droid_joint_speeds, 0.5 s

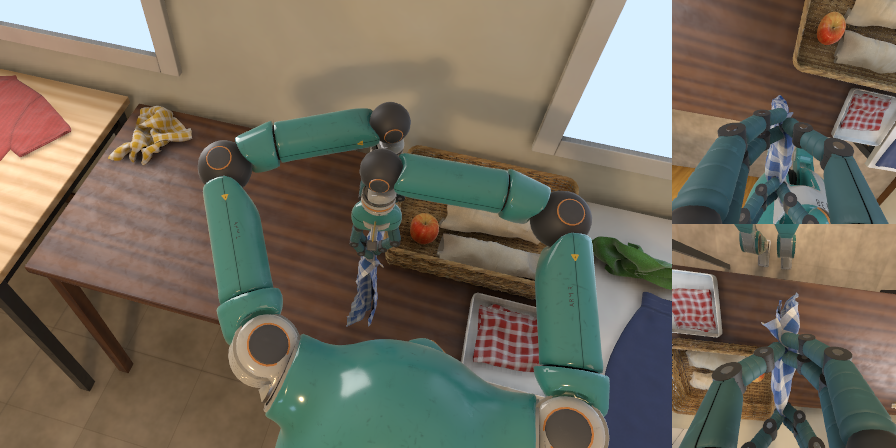R joints 122 21 -70 89 110 -94 -3, 338 120 1093, 0 -1 -100, -16 99 -1, 0, tips 0 -8 145, 12 5 146, -12 4 146. L joints 110 59 -71 100 -72 97 -15, 449 132 1095, 0 0 -100, 14 -99 0, 0, tips 0 7 146, 12 -5 147, -12 -6 147. Torso joints 468. Base. Camera -289 40 2050, 56 14 -81, 26 -96 2

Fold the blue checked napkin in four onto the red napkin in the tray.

[0.11, -0.44, -0.06, -0.57, -0.04, 0.03, 0.08, 1.00, 0.000, 0.000, 0.000, 0.000, 0.000, 0.000, 0.000, 0.000, 0.000, -0.12, 0.30, -0.01, 0.11, -0.02, -0.03, -0.44, 1.00, 0.000, 0.000, 0.000, 0.000, 0.000, 0.000, 0.000, 0.000, 0.000, 0.001, 0.000, 0.000, 0.000]
